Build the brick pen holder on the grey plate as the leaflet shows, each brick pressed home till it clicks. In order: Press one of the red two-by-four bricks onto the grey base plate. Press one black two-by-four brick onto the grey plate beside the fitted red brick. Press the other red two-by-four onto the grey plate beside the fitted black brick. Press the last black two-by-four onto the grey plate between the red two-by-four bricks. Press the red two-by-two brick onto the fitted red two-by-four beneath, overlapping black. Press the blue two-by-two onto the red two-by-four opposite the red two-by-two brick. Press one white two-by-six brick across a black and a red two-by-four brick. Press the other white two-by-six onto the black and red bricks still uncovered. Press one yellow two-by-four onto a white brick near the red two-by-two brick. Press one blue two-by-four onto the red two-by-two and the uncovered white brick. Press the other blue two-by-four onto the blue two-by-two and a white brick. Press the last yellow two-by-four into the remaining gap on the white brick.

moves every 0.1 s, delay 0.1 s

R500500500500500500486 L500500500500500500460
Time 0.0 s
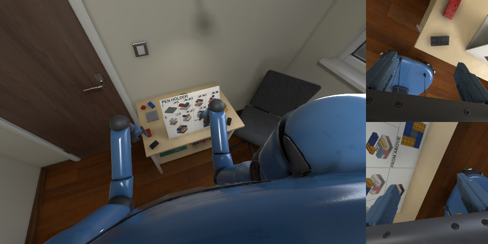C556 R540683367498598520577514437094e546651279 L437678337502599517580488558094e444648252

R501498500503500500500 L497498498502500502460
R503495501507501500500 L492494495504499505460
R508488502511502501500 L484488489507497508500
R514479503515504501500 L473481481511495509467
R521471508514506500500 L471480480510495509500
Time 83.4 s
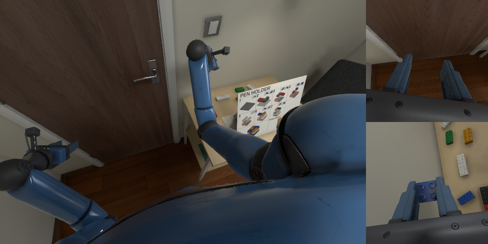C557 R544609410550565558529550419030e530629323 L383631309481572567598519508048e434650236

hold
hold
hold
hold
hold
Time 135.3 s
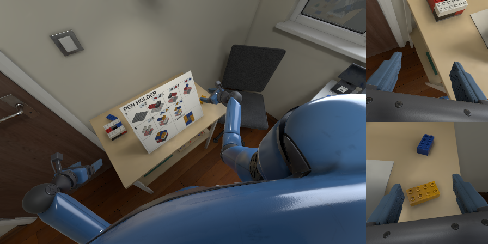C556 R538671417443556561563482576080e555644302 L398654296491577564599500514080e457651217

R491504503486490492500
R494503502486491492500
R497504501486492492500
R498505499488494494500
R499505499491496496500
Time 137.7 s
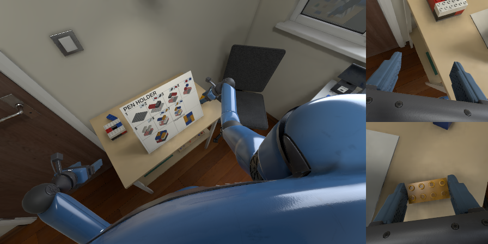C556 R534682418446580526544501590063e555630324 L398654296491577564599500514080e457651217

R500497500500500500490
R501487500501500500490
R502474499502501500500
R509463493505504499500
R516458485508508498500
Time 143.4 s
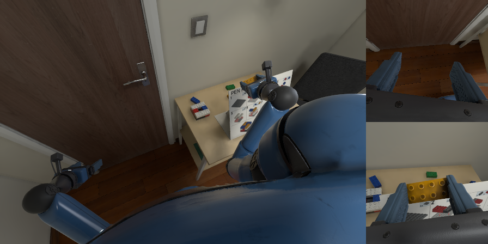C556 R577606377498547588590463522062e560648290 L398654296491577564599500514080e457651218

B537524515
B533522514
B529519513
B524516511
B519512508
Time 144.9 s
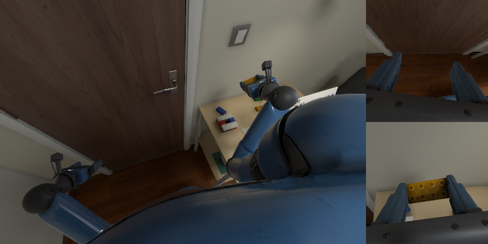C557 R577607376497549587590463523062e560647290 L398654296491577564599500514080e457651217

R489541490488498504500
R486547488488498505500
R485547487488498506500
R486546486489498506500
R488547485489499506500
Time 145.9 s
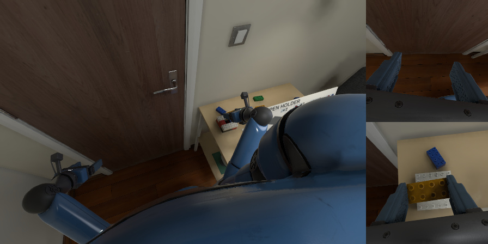C556 R566654363482577561593494536062e548652267 L398654296491577564599500514080e457651217

R504526492497503502500
R503517496498502501500
R501509499
hold
hold
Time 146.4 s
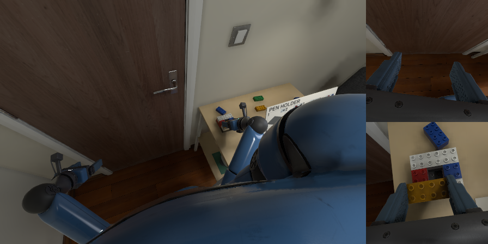C556 R567667359481580557595500531062e545652260 L398654296491577564599500514080e457651217

hold
hold
hold
R501500500
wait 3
R500503500500501500500
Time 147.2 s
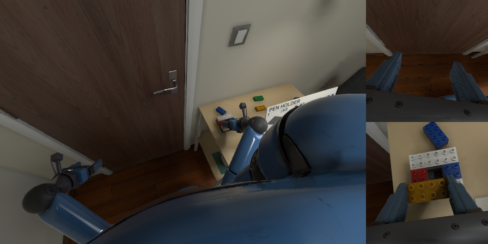C556 R567667359481580557595500531062e545652260 L398654296491577564599500514080e457651217

R500507500
R500508500
R501506500
R501509500
R500514500498500499500
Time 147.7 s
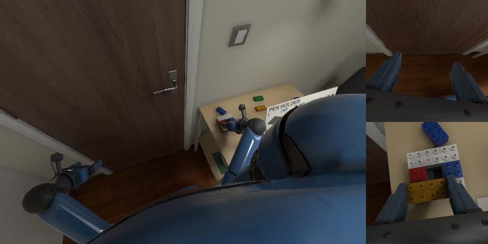C556 R568670359482580558595500530062e544652259 L398654296491577564599500514080e457651218

R500517500
R500516500
R500517500
hold
hold
R500508500498500500500
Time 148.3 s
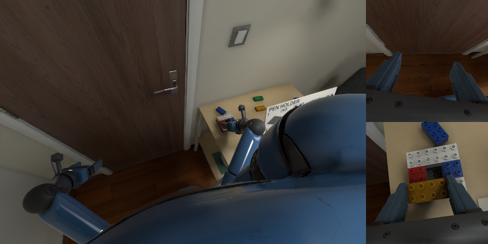C556 R568671360482579558595500530062e544652260 L398654297491576564599500514080e457651218

R500501499500500500511
R500499499
hold
R499499500
R499497500
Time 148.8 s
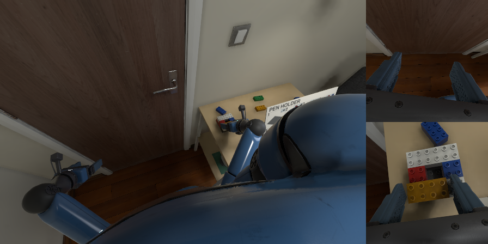C557 R567671359482579558595500530073e543652258 L398654296491577564599500514080e457651217

R500488500
R499478502500499500475
R495475510499494497500
R491478520498488494500
R491488531497486493500
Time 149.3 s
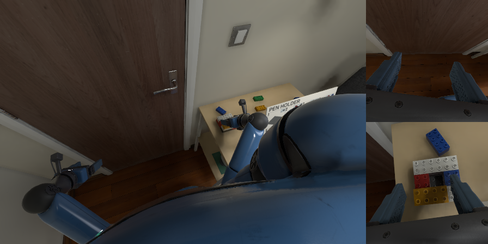C556 R566662362481580556593497536073e546652263 L398654296491577564599500514080e457651218

R493499538495485493500
R495507543493485494500
R498512545492486495500
R502519541490488496500
R504526534488490497500
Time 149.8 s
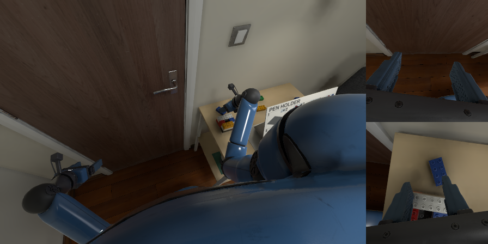C557 R563664384477589540579493561048e555648289 L398654296491577564599500514080e457651217

R504527522490493498500
R504524511493496498500
R503514504
hold
R501500499500500500500
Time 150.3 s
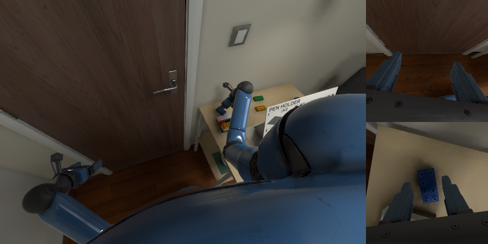C557 R565675393477594525573500569048e558642304 L398654296491577564599500514080e457651217

hold
hold
hold
R500500500
R500504500
R500511500
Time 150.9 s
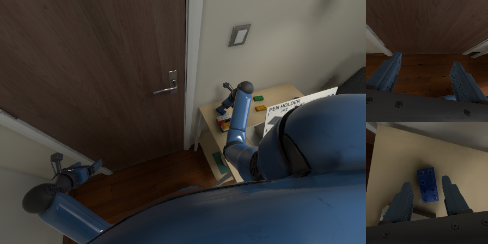C556 R565675393477594525573500569048e558642304 L398654296491577564599500514080e457651217

R500516500
R500517500
R500513500
R500506499
hold
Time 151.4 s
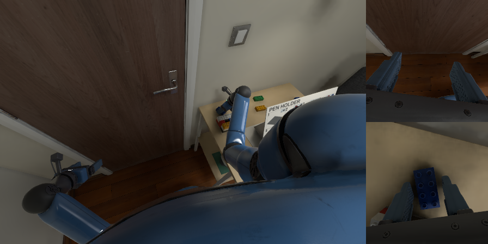C557 R565683393477594525573500569048e557643303 L398654296491577564599500514080e457651217

hold
R500500500500500500460
R500500500500500500460
R500500500500500500460
hold
R500499500500500500460
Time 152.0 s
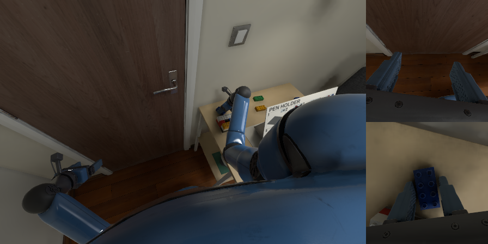C556 R565683393477594525573500569033e557643303 L398654296491577564599500514080e457651217

hold
R500494500
R500485500
R500473497502502500500
R499464492503506499500
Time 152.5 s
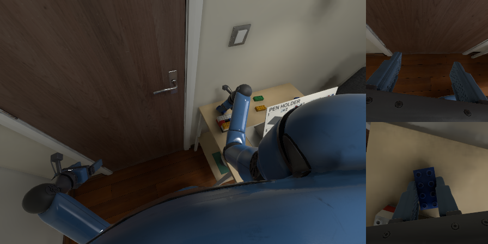C557 R565678393477594525573500569030e558643303 L398654296491577564599500514080e457651217

R497464483504509499500
R495470474504512499500
R493479466503515500500
R492489460501515501500
R492496462499514502500
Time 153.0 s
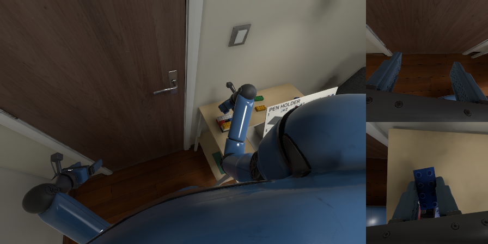C556 R563663380485592536586494551030e554647293 L398654296491577564599500514080e457651217

R494499470496514502500
R496501482495513502500
R498504493496509502500
R500506499497505501500
R500507500
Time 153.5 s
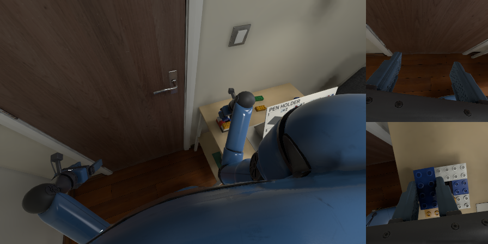C556 R560663369490594533595499531030e551650283 L398654296491577564599500514080e457651217

R500505500500501500500
hold
hold
hold
R500502500
R500504500
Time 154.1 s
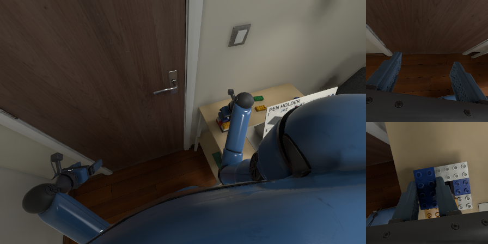C556 R560665369490594533595500530030e551650282 L398654296491577564599500514080e457651217

R500508500
R500511500
R500510500
R501507499
R501506499
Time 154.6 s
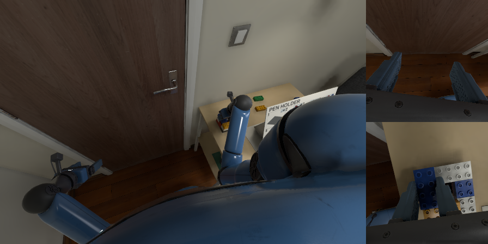C556 R560669369490594533595500530030e550651280 L398654296491577564599500514080e457651217

R500506500
R500509500
R500514500499500500500
R500517500
R500516500
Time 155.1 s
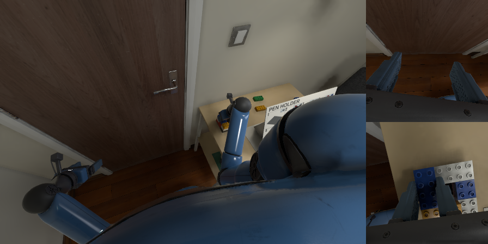C556 R561672369490594534595499530030e550651280 L398654297491576564599500514080e457651218

R500517500
hold
hold
R500508500499500500500
R500501500500500500511
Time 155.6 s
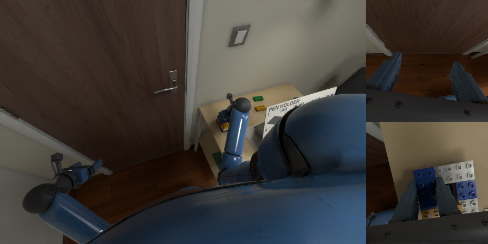C556 R561672370490593534595500530030e551651280 L398654297491576564599500514080e457651219

R500500500
hold
R500499499
hold
hold
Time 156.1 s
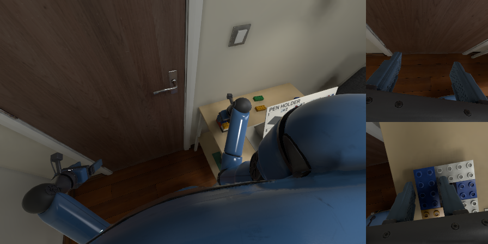C556 R561672368490593534595500530041e550651278 L398654296491577564599500514080e457651218

R500498500
R500487500
R500473502501500500539
R502459508505500499500
R504450515509500497500
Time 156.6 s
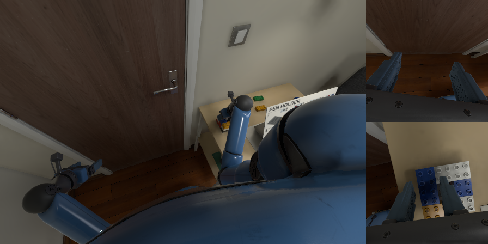C556 R561666369490593535595499530041e551650281 L398654296491577564599500514080e457651217

R505447520512499497500
R505448523514499497500
R506448524514500496500
R506448525515500496500
R506448525515500497500
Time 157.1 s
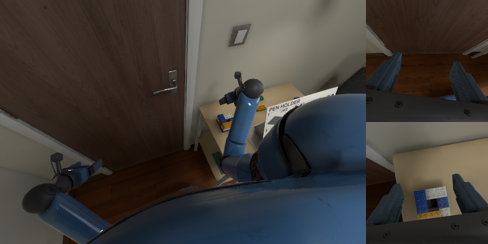C556 R563637380495584555595487529080e554647294 L398654296491577564599500514080e457651217

R506448525515500497500
R506447525516500496500
R505449524517500497500
R503457519514500498500
R503467513511501498500
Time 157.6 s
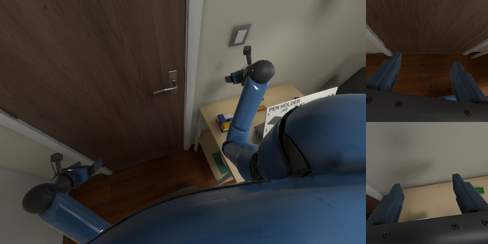C556 R566609393500564577594473523080e557640309 L398654296491577564599500514080e457651217

R501482507
R500494502
hold
hold
hold
hold
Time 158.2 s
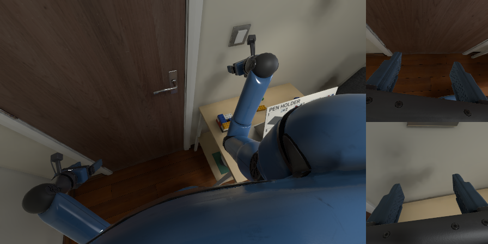C556 R567600397501556583593469519080e558638313 L398654296491577564599500514080e457651217

R500501500
hold
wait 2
B498499500
B495496500
B492493499
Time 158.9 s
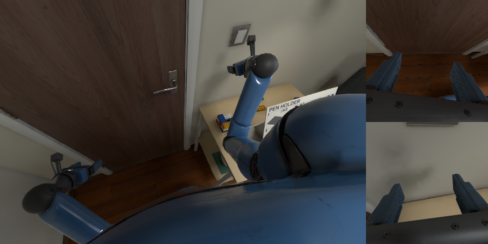C557 R567600397501556583593469519080e558638312 L398654296491577564599500514080e457651217

B487489498
B482485498
B478482498
R502499498 B475479497
B472477497
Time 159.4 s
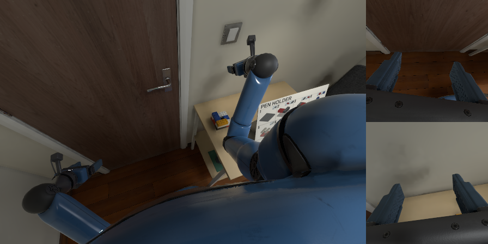C557 R567600397502557582593469519080e558638312 L398654296491577564599500514080e457651217

B468474497
B465471497
B463469496
B461468496
B459466495
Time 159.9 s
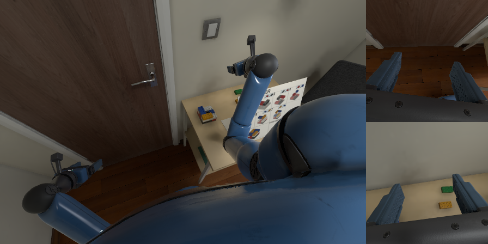C557 R567600397502556583593469519080e558638313 L398654296491577564599500514080e457651217

B458465495
B457464495
B457464496
B457464496
B458465496
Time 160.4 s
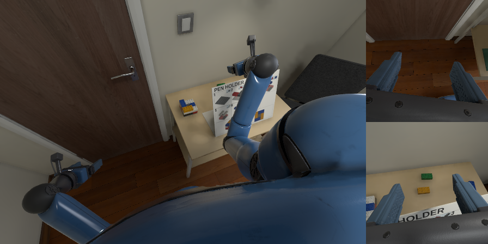C556 R567600397501556583593469519080e558638313 L398654296491577564599500514080e457651217

B458466495
B460467496
B462469496
B464471496
B467473496
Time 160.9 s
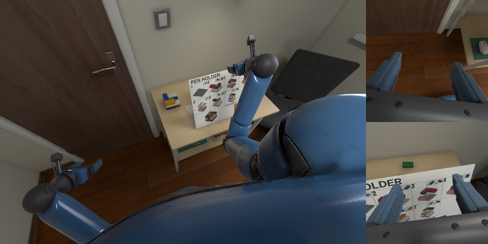C556 R567600397501556583593469519080e558638313 L397654296491577564599500514080e456651218

B471475497
B474478497
B477481498
B481485498
B486488499
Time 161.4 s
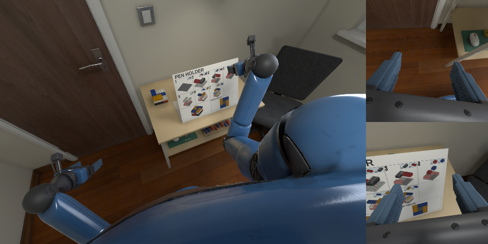C556 R567600397501556583593469519080e557638313 L397654296491577564599500514080e456651217

B490492499
B494495499
B498497499
B503494500
B506487499
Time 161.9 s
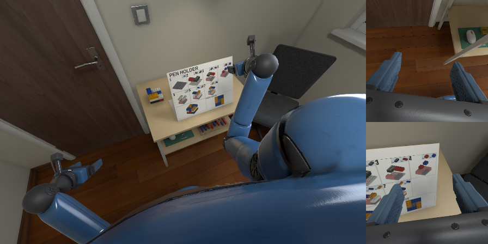C556 R567600397501556583593469519080e558638313 L398654296491577564599500514080e457651218

B509478498
B512470498
B515463497
B517457496
R501501501 B519452496
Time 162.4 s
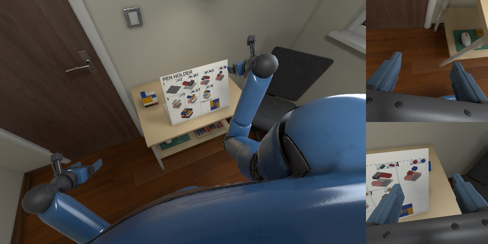C556 R567600397502556583593469519080e558638313 L398654296491577564599500514080e457651218

B521447496
B523443496
B525440495
B526437495
B526436495
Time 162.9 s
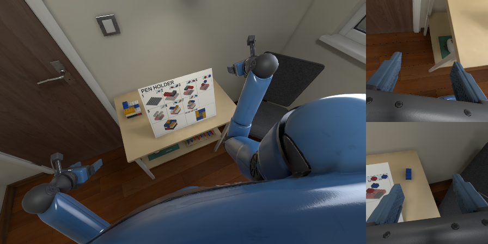C556 R567600397502556583593469519080e558638313 L398654296491577564599500514080e457651218

B525436495
B525437495
B525438495
B524441495
B522445495
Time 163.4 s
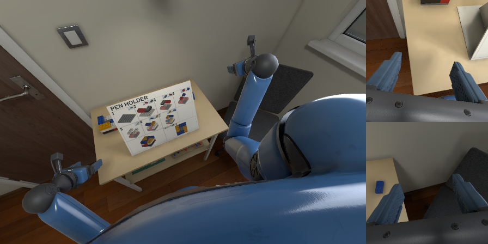C556 R567600397501556583593469519080e558638313 L398654296491577564599500514080e457651218

B521449496
B519454497
B516461497
B513467497
B510474498
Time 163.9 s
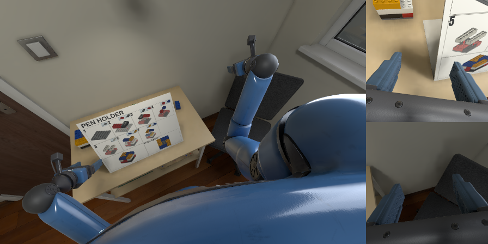C557 R567600397501557582593470519080e557638312 L397654296491577564599500514080e456651217

B508482499
B504490499
hold
hold
hold
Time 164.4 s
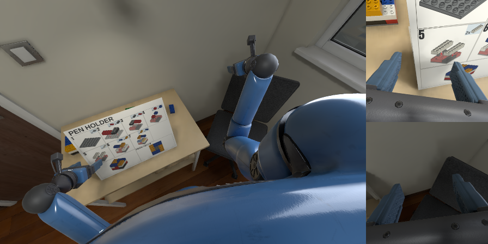C557 R567600397501557582593470519080e557638312 L397654296491577563599500514080e456651217

hold
hold
R500502501500497498500
R497503500500493495500
R494504500500489493500
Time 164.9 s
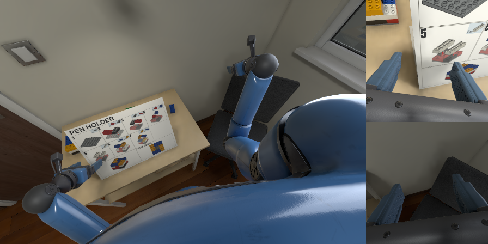C557 R567600397501556583592468521080e558638312 L398654296491577564599500514080e457651217

R489507501500486491500
R480514503499484492500
R470520505497483495500
R463525505495483496500
R460527505495484496500
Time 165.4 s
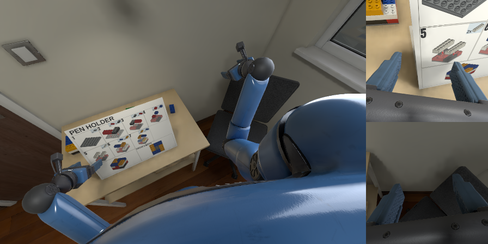C556 R558607398486559580579457545080e557640310 L398654296491577564599500514080e457651217

R458528504495484497500
R457528503494483498500
R457529502494483498500
R457530502493483499500
R456531501493484499500
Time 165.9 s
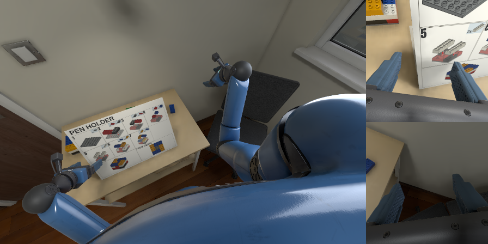C556 R535622400467568566558459571080e550641308 L398654296491577564599500514080e457651217

R456530500493484499500
R457531499493484499500
R458530499493484499500
R459531498493484500500
R461531498492484500500
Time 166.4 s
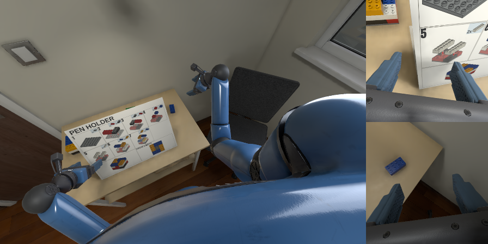C556 R511640401452576543532470590080e544640310 L398654296491577564599500514080e457651217

R463531497492484500500
R464531497492484501500
R467532496492484501500
R471532496491485502500
R477532496490486503500
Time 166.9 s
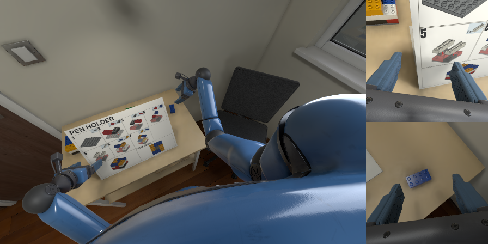C556 R490658399442580514502485599080e538636316 L398654296491577564599500514080e457651217

R482532496491487504500
R489529496493490503500
R494523497494494502500
R498512498
hold
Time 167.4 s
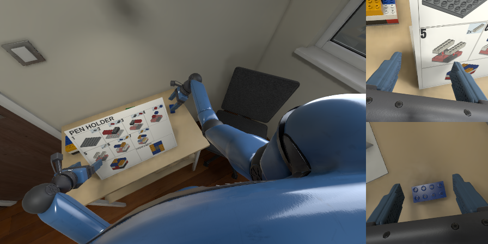C557 R482674397437577489482500598080e534628325 L398654296491577564599500514080e457651217

R500499500500500500500
R500499500
hold
hold
hold
hold
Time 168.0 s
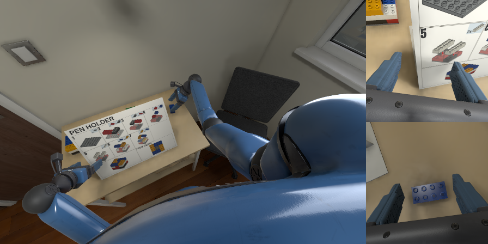C556 R481674397437577488481500598080e534628326 L398654296491577564599500514080e457651217

R499499500
hold
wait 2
R500507500500499501500
R500514499501498501500
R501516499
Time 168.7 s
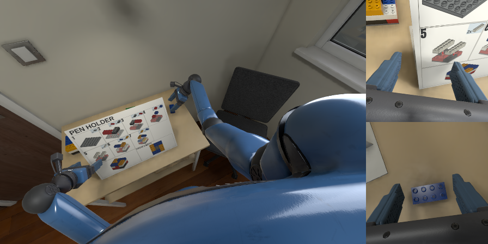C556 R481676397437576487481500598080e534627326 L398654296491577564599500514080e457651217

R500515500
R500509500
R500503500
hold
R500500499500500500460
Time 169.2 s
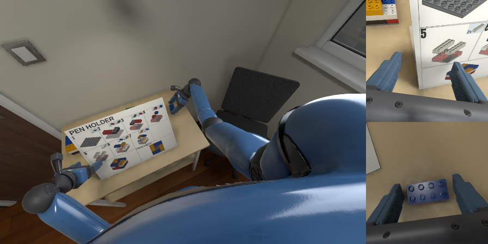C556 R481682397437576487480499598080e534627326 L398654296491577564599500514080e457651217

R500500499500500500460
R500500500500500500460
hold
hold
R500499500500500500460
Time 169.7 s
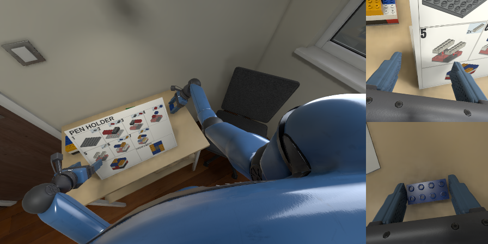C556 R481682397437576487480499598063e534627326 L398654296491577564599500514080e457651217

R500500499500500500490
R500500499500500500490
R500498500500500500490 L500500499
R500488500 L497501495497500499500
R500479500502501502500 L492503489495499497500
